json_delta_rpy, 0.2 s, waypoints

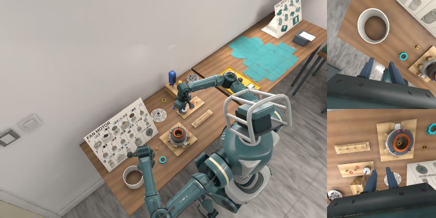R 465 13 978, 0 1 -100, -12 99 1, 26. L 320 414 960, 0 0 -100, 39 -92 0, 43. Base. Camera -100 600 2147, 46 -35 -82, -66 -75 -4

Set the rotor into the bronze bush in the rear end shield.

{"right": {"position": {"x": 32.2, "y": -54.4, "z": 20.0}, "rotation": {"roll": 0.0, "pitch": 0.0, "yaw": -4.5}}, "left": {"position": {"x": 0.0, "y": 0.0, "z": 0.2}, "rotation": {"roll": 0.1, "pitch": 0.0, "yaw": -0.3}}, "base": {"forward": 0.1, "left": -0.4, "turn_left": 0.0}}
